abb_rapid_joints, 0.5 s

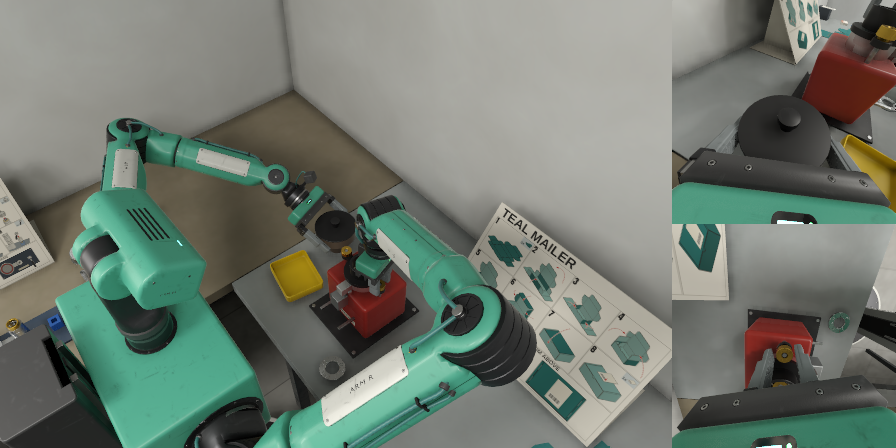R joints 128 18 -121 110 -58 65 148, 488 -34 177, -1 0 -100, -96 -29 1, 31. L joints 82 70 -102 113 135 -26 -66, 553 213 61, 30 -82 -49, -94 -35 -1, 103. Torso joints 590. Base. Camera 62 -536 1142, 36 55 -76, 80 -59 -5
T_ROB_R: MoveAbsJ [128.4,18.1,-120.5,109.8,-58.2,65.5,147.5], vmax, fine, tool0;
T_ROB_R: g_MoveTo 30.7;
T_ROB_L: MoveAbsJ [81.8,70.1,-101.5,113.5,134.8,-25.7,-65.7], vmax, fine, tool0;
T_ROB_L: g_MoveTo 103.5;
Set_torso [590.1];
Set_base [0.0,0.0,0.0];

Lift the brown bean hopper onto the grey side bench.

T_ROB_R: MoveAbsJ [129.0,17.8,-121.2,110.0,-57.9,64.7,151.3], vmax, fine, tool0;
T_ROB_R: g_MoveTo 0.0;
T_ROB_L: MoveAbsJ [82.2,70.1,-102.1,113.6,133.9,-25.7,-64.8], vmax, fine, tool0;
T_ROB_L: g_MoveTo 110.0;
Set_base [0.0,-0.1,0.0];
